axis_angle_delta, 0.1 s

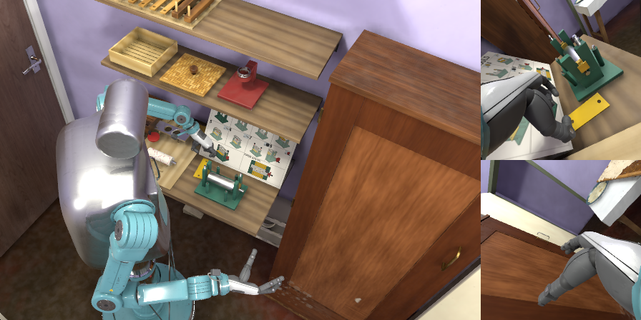R 395 -348 313, 87 48 14, 50 -81 -31, 96, tips 15 -12 123, 21 106 124, 4 106 125. L 374 326 85, 1 -1 -100, -79 62 -2, 32, tips 16 -15 108, 16 -79 109, 6 -44 74. Base. Camera 44 -839 1534, 26 58 -77, 95 -31 8

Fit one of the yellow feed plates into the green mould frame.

right position: 0.0 0.0 0.0
left position: 0.1 0.0 -4.2; rotation: 0.61 0.79 0.08 0.8; gripper: 3.2; thumb: 0.0 0.0 0.0; index: 0.0 0.0 -0.1; middle: 0.0 0.0 0.0
base: 0.0 0.0 0.0
